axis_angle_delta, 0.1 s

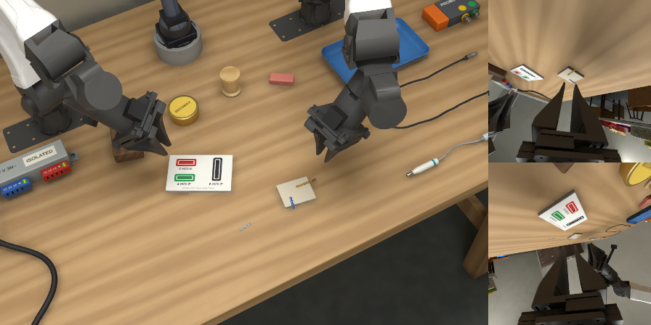R 293 -149 94, 43 62 -66, -70 68 19, 16. L 425 103 65, 3 -60 -80, 95 25 -16, 17. Camera 990 -293 1033, -52 22 -82, 46 89 -5

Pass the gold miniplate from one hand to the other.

right position: 0.2 1.3 -0.2; rotation: -0.20 -0.64 0.74 11.5
left position: 0.5 -1.6 -1.3; rotation: 0.05 -0.48 -0.88 12.3
